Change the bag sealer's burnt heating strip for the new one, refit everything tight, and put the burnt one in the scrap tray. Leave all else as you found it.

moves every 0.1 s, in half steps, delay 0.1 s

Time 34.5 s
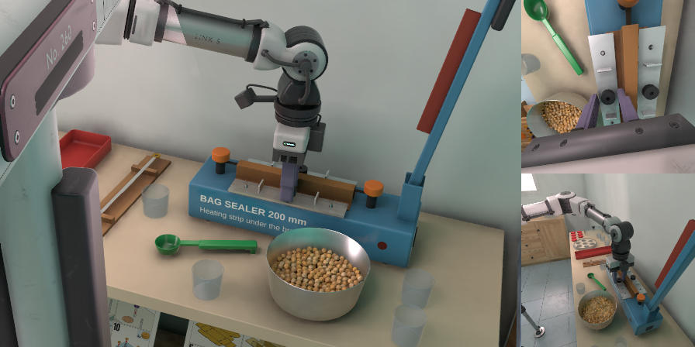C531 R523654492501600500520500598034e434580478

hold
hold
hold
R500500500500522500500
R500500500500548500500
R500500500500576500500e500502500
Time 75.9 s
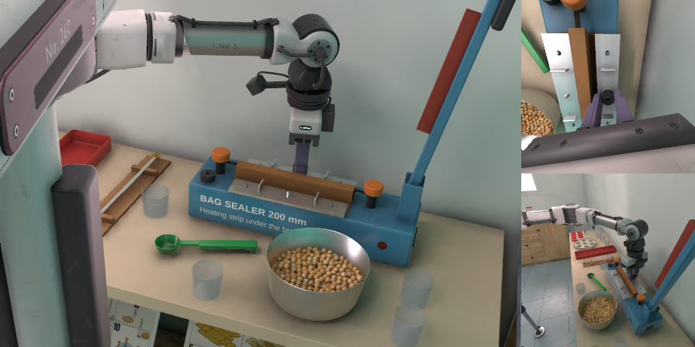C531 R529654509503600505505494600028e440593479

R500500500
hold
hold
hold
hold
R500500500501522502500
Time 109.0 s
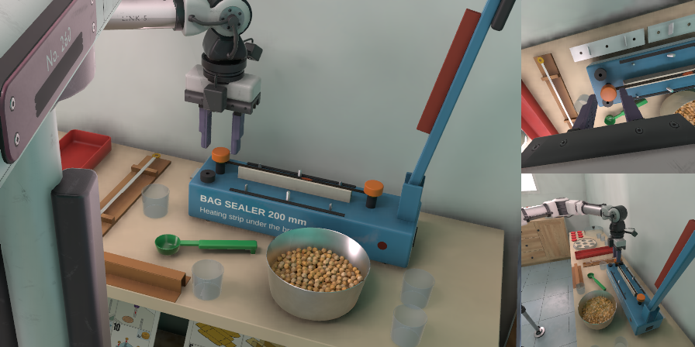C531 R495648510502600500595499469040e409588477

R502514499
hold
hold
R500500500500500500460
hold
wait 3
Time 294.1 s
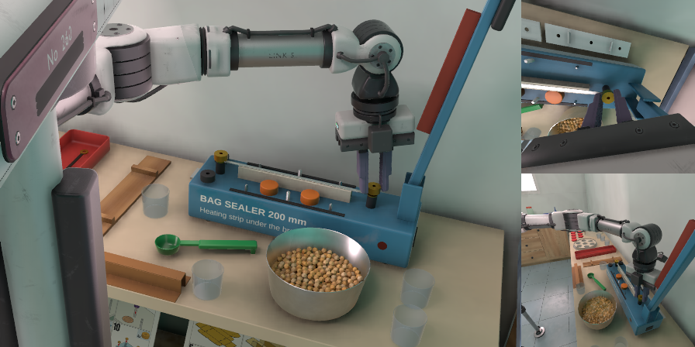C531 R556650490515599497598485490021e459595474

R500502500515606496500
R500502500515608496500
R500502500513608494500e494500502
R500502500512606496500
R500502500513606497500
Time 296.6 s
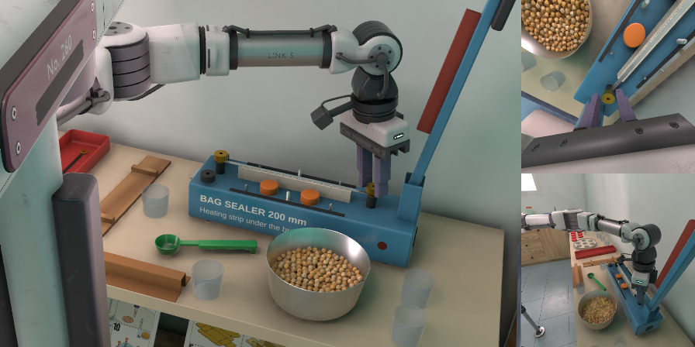C531 R556650490514599496451510586029e459595474

hold
hold
R500500500497478500500
R500500500493452501500
R500500500488426502500
R501500502487404503500e502500499
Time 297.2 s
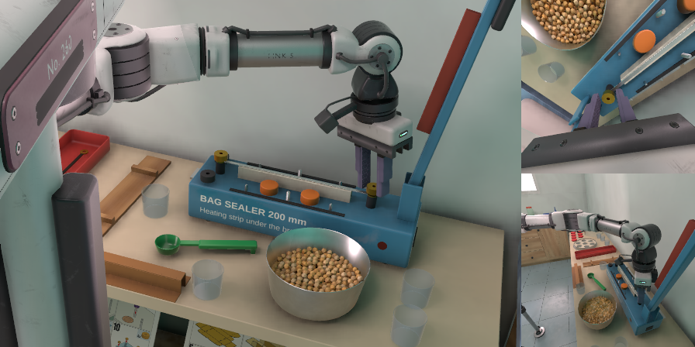C531 R556650490515599496425514565029e458596474

R500502500487396503500
R500502500487394503500e498494501
R500502500485394504500
R498496501485394504500
R500496500484394503500e500500500
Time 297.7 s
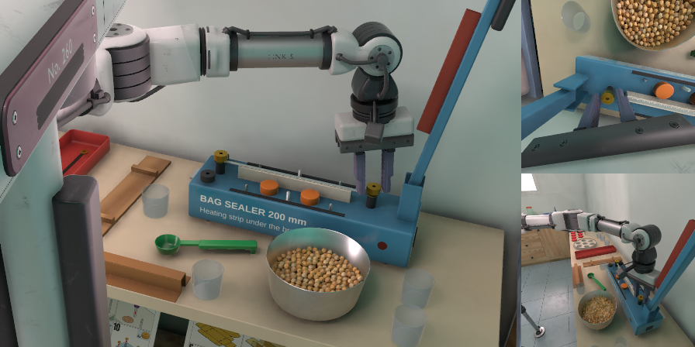C531 R556650490514599496405513471029e459596474

R500502500484394503500
R500502500485394504500e500494500
R500502500485394504500
R500498500487394503500
R500500500485392504500e497498500
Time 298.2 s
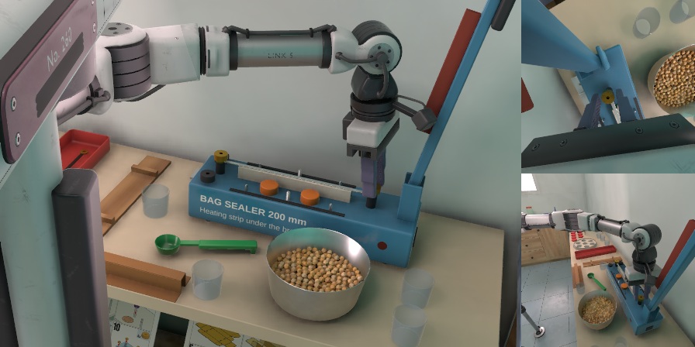C531 R556650490515599496474500403029e458596474

R500502500485392504500
R500500500485394504500
R500498500486394501500e498500501
R500500500486394501500
R500500500484394503500e498494501
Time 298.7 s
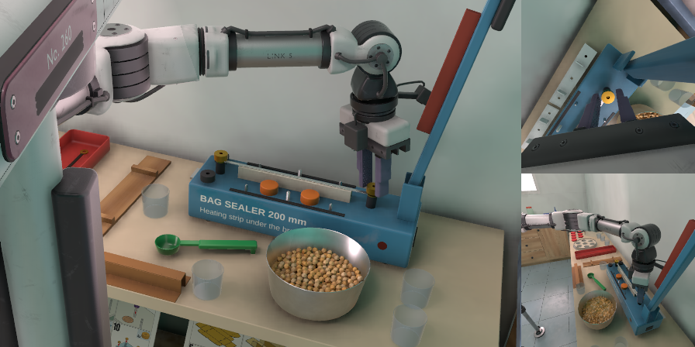C531 R556650490516599497568487428029e458595474

R500502500485394504500
R500498500485394504500
R500498500484394503500e500498500
R500502500484394503500
R500500500487396503500
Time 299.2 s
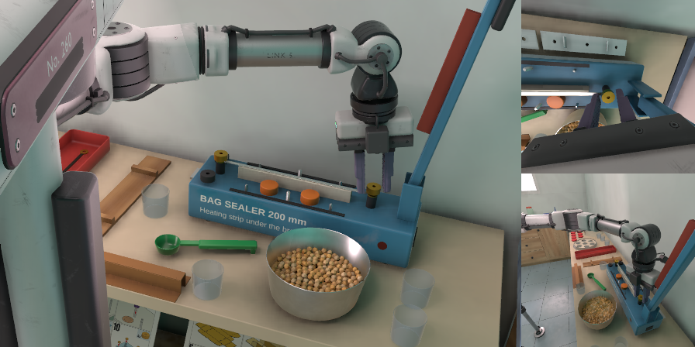C531 R556650490515599496597486520029e458595474

R500502500490416503500e500496500
R500500500491440502481
R500498500496462501500
R500498500497484500500
R500500500502514499500
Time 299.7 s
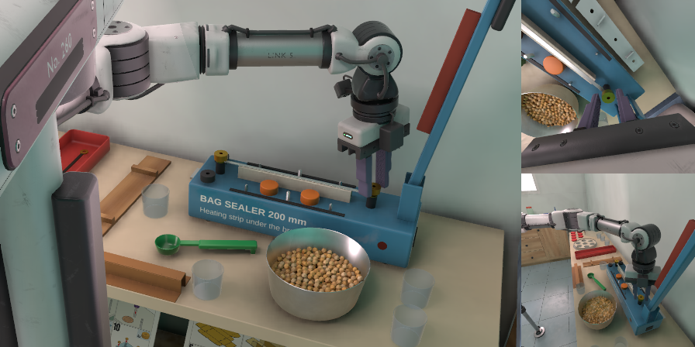C531 R556650490515599497575491565028e458595474

R500500500506544498500
R500500500512574498500e500498500
R500502500513596497500
R500502500515604496500
R500502500516606495500e494498502
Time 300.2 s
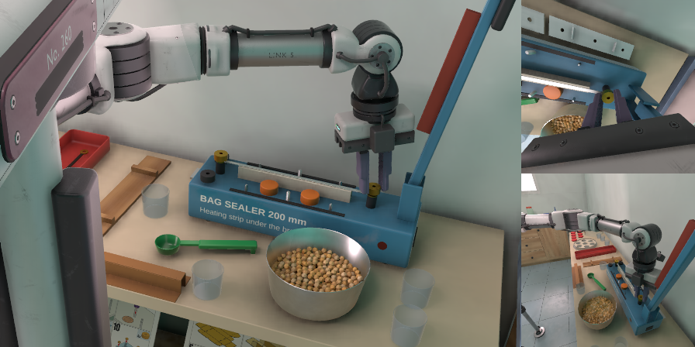C531 R556650490514599496599486501021e459596474

R500502500516608495500
R500502500515608496500
R500502500515606496500e496498501
R500502500515606496500
R500502500515606496500
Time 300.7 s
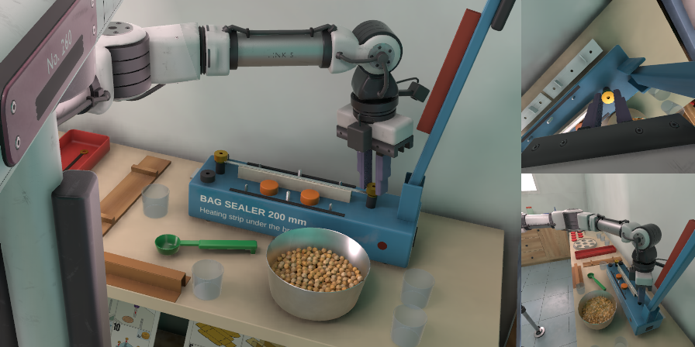C531 R556650490515599497552489415021e458595474

R500502500515606496500e498500501
R499502498515606496500
R500502500516606497500
R500502500514608499500e503502497
R500500500516608497500
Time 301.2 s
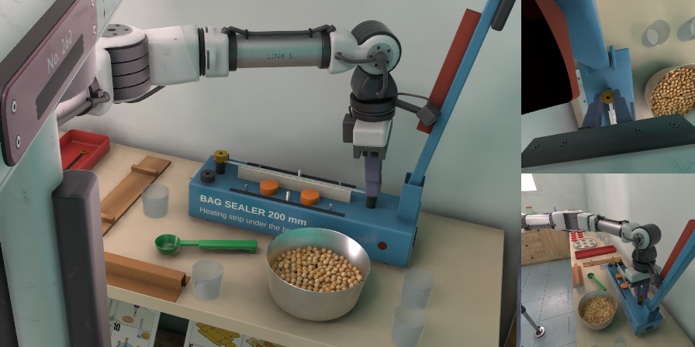C531 R556650490515599495456502410020e459596474

R500500500517606496500e498494501
R500500500516606495500
R500500500516606495500e496502501
R499500498516608495500
R499500498516608495500e494494502
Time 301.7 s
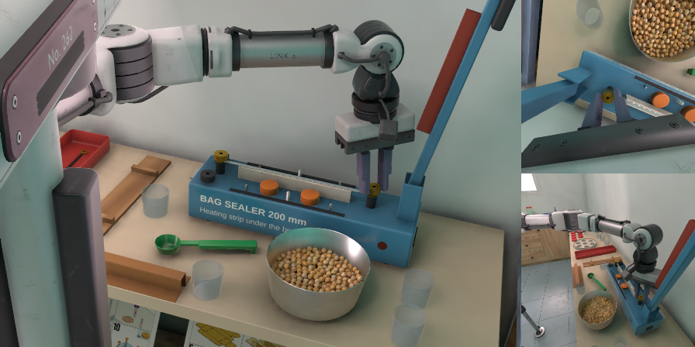C531 R556650490514599496401513490021e459595474

R499500498516606495500
R499500498515606496500
R499500498513604494500e497504503
R499500498512584496500
R499500498507562497510
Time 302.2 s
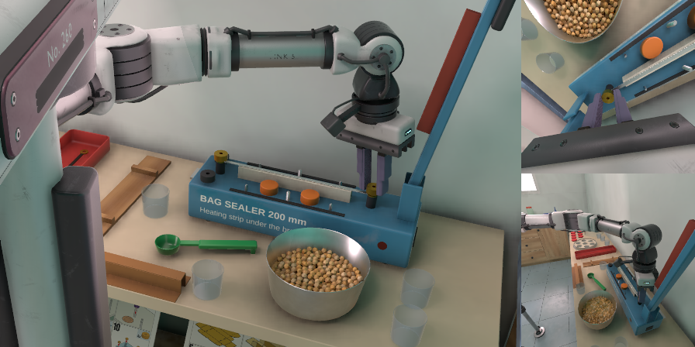C531 R556650490514599497435511575021e459595474

R499500498503538497508
R499500498502520499500
R500500500500508500500
R501500502500502500500
hold
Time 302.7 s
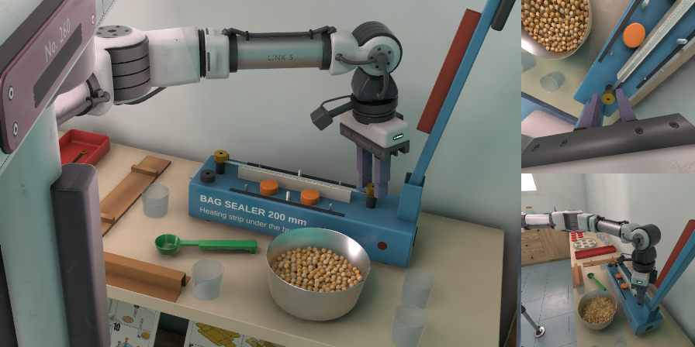C531 R556650490515599497451510586029e459596474

hold
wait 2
R500500500496478501500e500494500
R500500500494452502500
R500498500490426503500
R499500498487406503500e500500500
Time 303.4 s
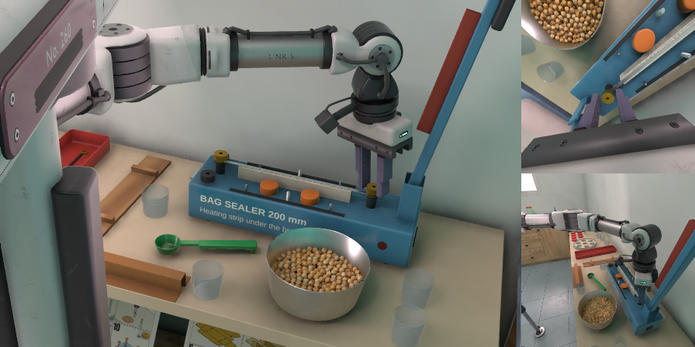C531 R556650490514599496425513565029e459596474

R499502498487396503500
R500500500487394503500e498496501
R500500500484392503500
R500498500484392503500e500500500
R500498500485394504500
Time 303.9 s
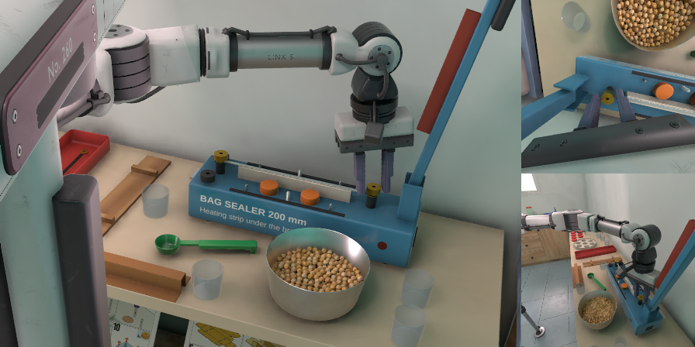C531 R556650490515599496405513470029e458596474

R500502500485394504500e500494500
R500504500486394501500
R501498502487394503500
R500496500485394504500e502500499
R500500500484394503500
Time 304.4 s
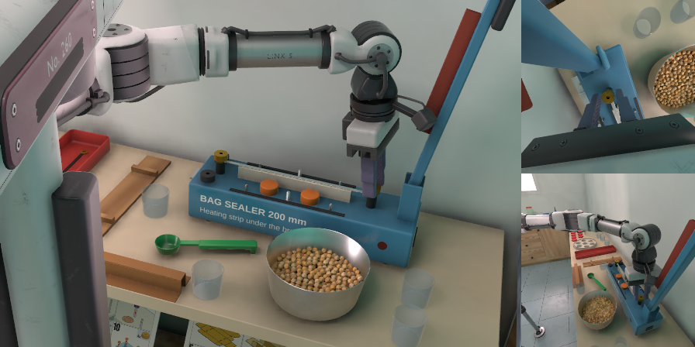C531 R556650490515599496474500403029e458595474

R500502500484394503500e498496501
R500504500485394504500
R500498500485394504500
R500496500484394503500e500500500
R500500500485394504500
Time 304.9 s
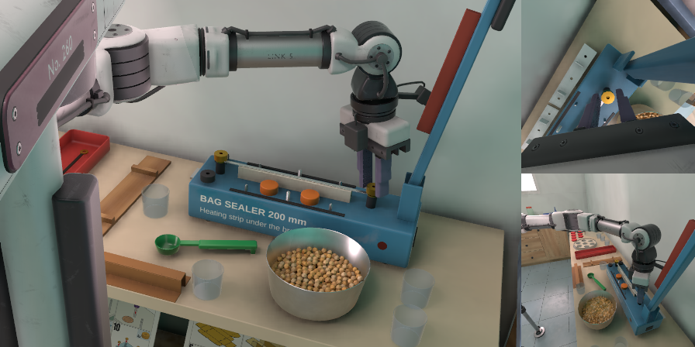C531 R556650490515599496567486427029e458596474

R500502500487392503500e498494501
R500504500487392503500
R498498501484394503500
R500496500484394503500e500494500
R500502500487398503500
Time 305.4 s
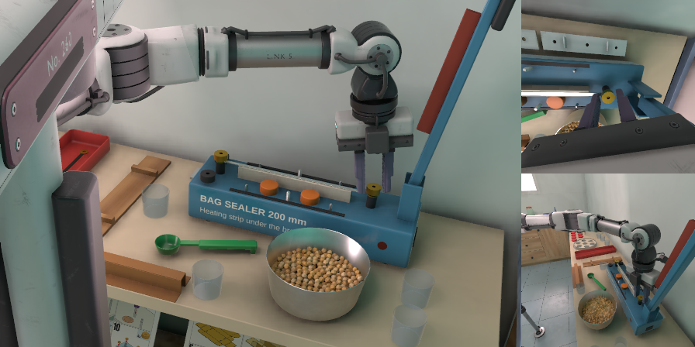C531 R556650490515599497597486521029e458595474

R500500500488416502500
R500500500491438502471
R500500500494462502500
hold
R500500500502518499500e498492501
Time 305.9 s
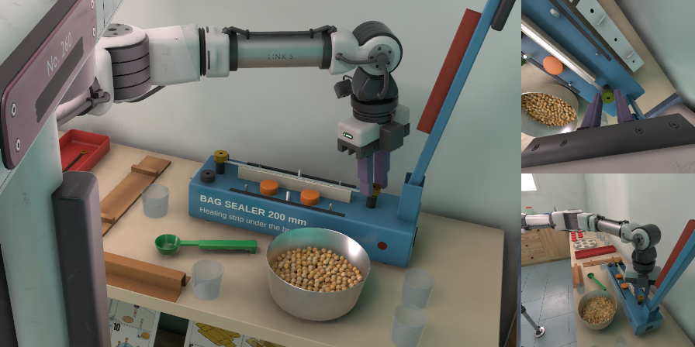C531 R556650490515599497575491565021e459596474

R500500500507550497500
R500500500513580497500
R500502500516600497500e500502500
R500502500515608496500
R500502500516608495500e494500502
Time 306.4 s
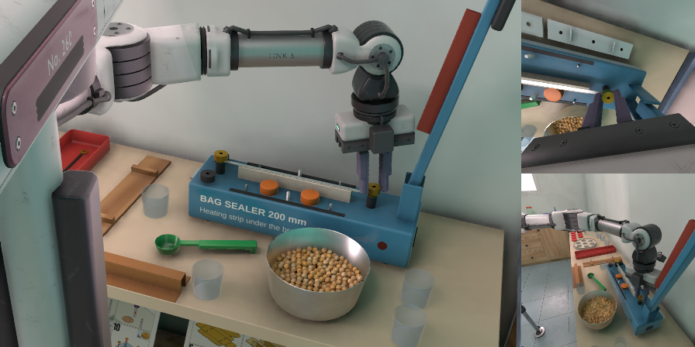C531 R556650490514599496599486495021e459595474

R500502500516608495500
R500502500515610496500e496498501
R500502500513610494500
R500502500515610496500
R500502500515610496500e500502500
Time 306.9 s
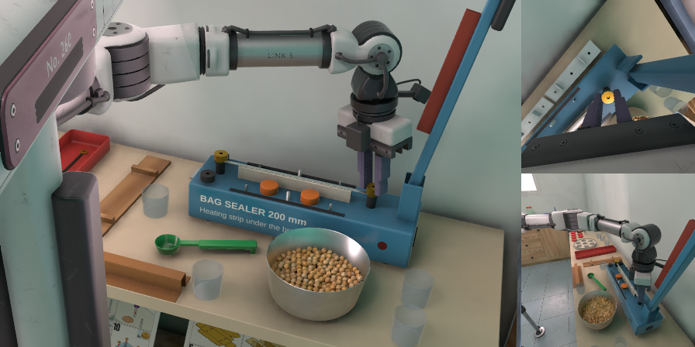C531 R556650490515599496545490411021e458596474

R500502500515610496500
R500502500515608496500e498498501
R500502500516608497500
R500502500516610497500e499498498
R500500500516610497500
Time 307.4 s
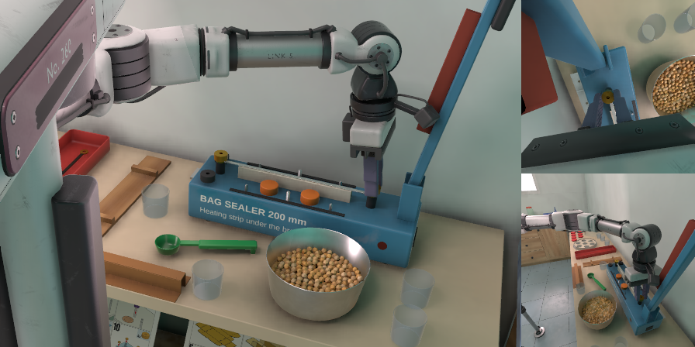C531 R556650490515599495447503415020e459596474

R500500500517610496500
R500500500518610493500e497502503
R499500498516610495500
R499500498516606495500e493496503
R499500498513590494500
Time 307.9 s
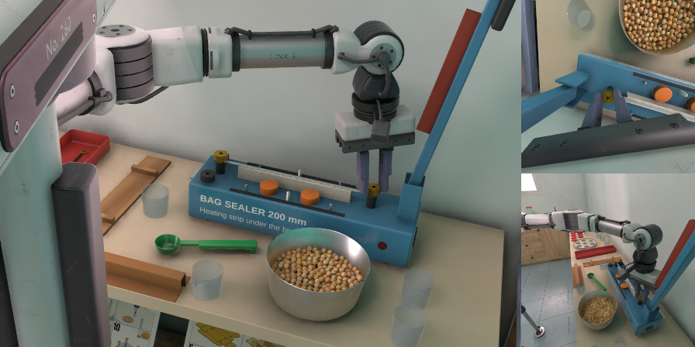C531 R556650490514599496401514502021e459595474

R499500498509568495500
R499500498506538498500
hold
hold
R499500498502520499500
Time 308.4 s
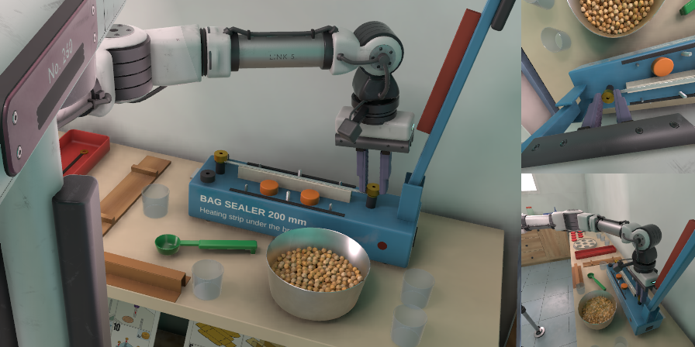C531 R556650490514599497407514533021e459596474

R499500498503540497500
R499500498506546498500
R499500498506544498500
R499500498503528497500
hold
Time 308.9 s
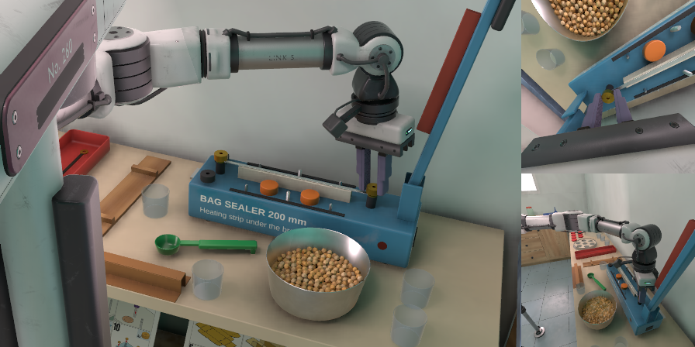C531 R556650490515599497423513563021e459597474

R499500498500504500500
hold
hold
R499500498503522500500
R499500498504540499500e498492501
R499502498506546498500
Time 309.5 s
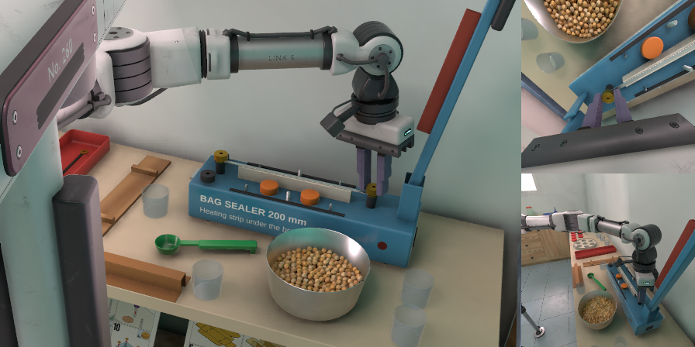C531 R556650490514599497430512571021e459596474

R500502500506546498500
R500500500503530497500
hold
hold
R500500500500502500510
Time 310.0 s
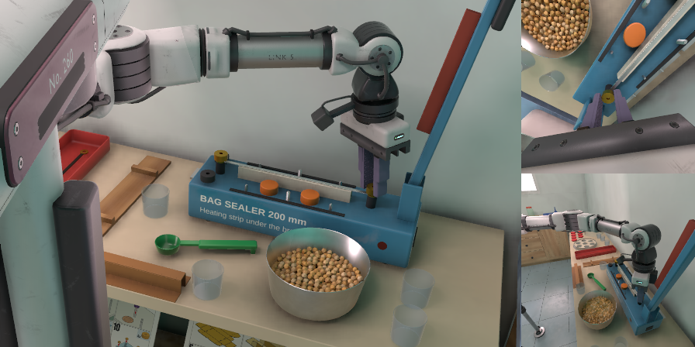C531 R556650490514599497450510586022e459596474

R500500500500502500506
hold
R500500500499502498500
R500500500
hold
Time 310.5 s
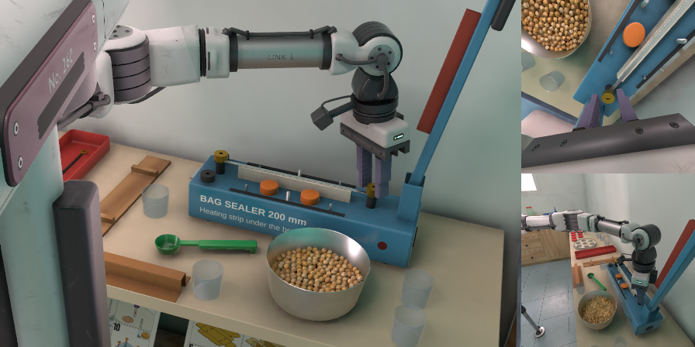C531 R556650490515599497451510586028e458596474

hold
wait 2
R498488501
R496474501500498500500
R490468500498482501500
R487470500497462503512
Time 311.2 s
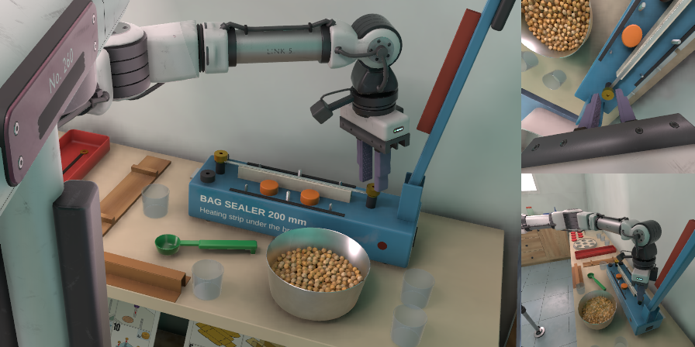C531 R555646491515599497446510583028e457594475

R483476501493434503500e485482504
R480484501493412503500e481482505
R478492502493402503500e478488505
R478498502491400502500e481496505
R480498501491400502500e480494504
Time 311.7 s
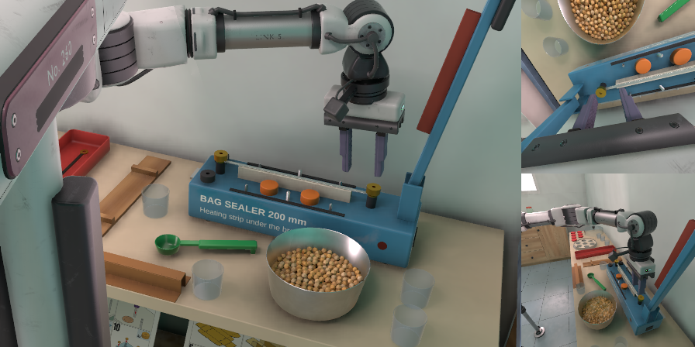C531 R549642491513599500403513519040e453591476

R480498501493398501500e485492504
R480500501493398501500e480494504
R478502502494400499500e483492504
R478502502494400499500e480494504
R480500501495398497500e483498504
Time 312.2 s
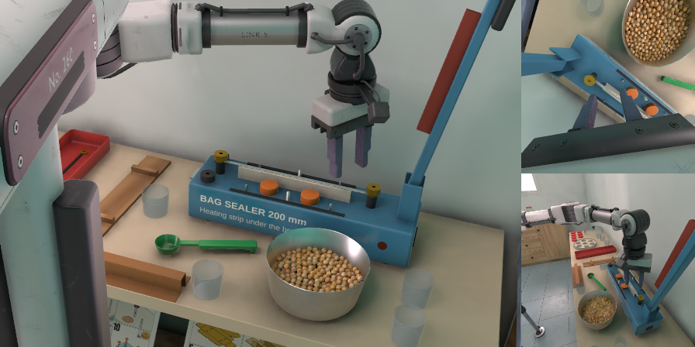C531 R544642491511599504428511431040e448589477

R480498501495398497500e484494503
R478500502495400497500e484496503
R480500501496400495500e481494502
R480500501498398494500e481494502
R478500502497398493500e481494502
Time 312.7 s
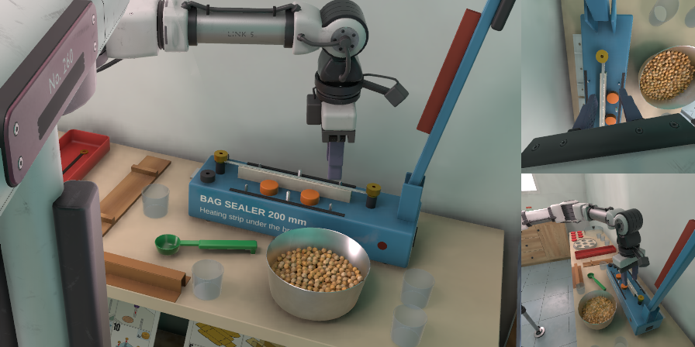C531 R538642492509599509516507402040e443588478

R480502501497400493500
R480504501498400491500
R480508501498402491500e481502502
R480516501498414491500e484504503
R486524501499430493500e491508502
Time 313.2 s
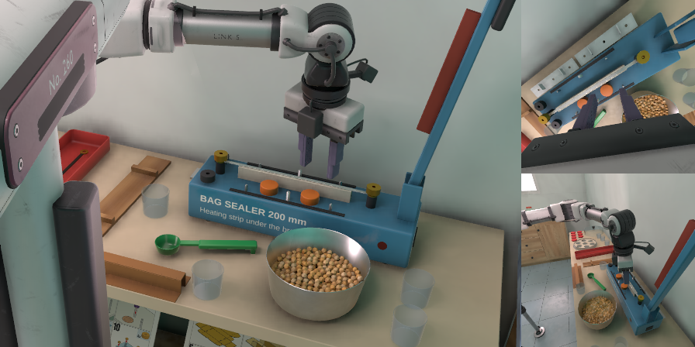C531 R533644492507599513587500452040e438588479

R493528501499458496500e496510501
R497526500500484497500
hold
R500504500
hold
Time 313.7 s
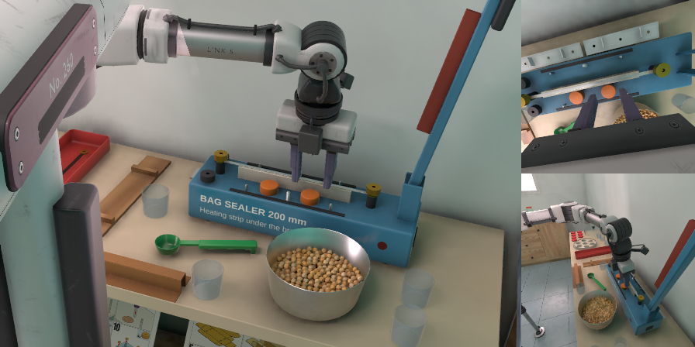C531 R532649492507599514595498469040e437590479

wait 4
R500508500e501496502
R500518500
R500528500500500503500
R498534501
R500528503
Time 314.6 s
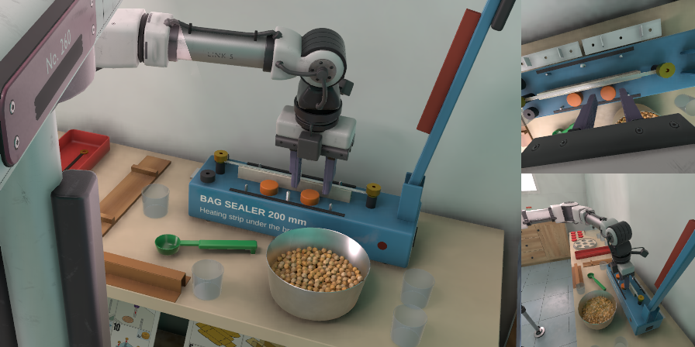C531 R532653492505599513595499469040e438592479

R500520500
hold
R500502500
R498500501500500500460
hold
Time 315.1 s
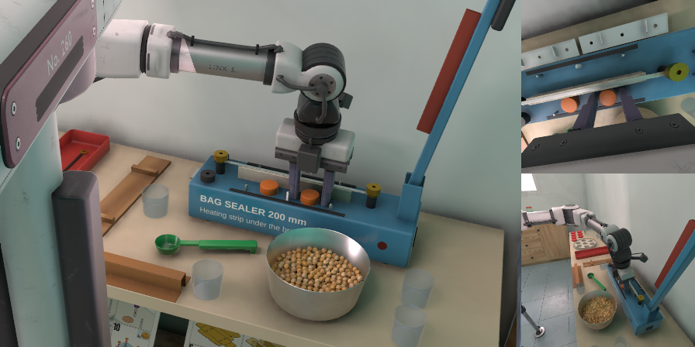C531 R532657492505599514595499469040e438593479

R500500500
hold
hold
hold
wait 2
R500490500
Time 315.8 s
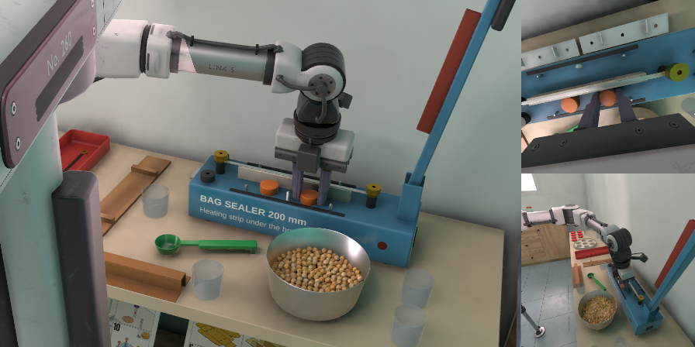C531 R531657492505599513595499469029e438594479

R500478500
R500466500e497478500
R503460500500502500500e502472499
R507460499498510501500
R513466500498524501500
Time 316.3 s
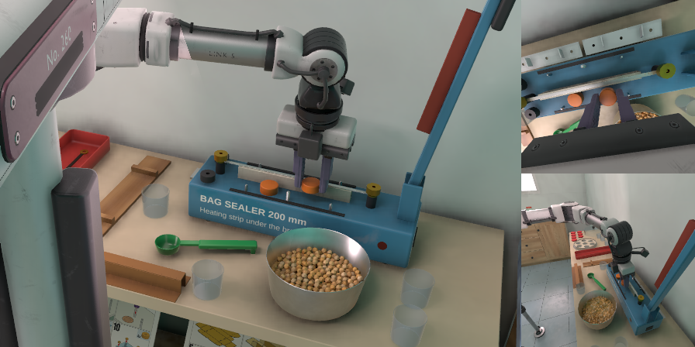C531 R532649492505599513595499467029e438589479

R527472499497548503500
R539480497495570504500
R546486496497582503500e536498494
R546488496498586501500e538496493
R546488496497588500500e539500491
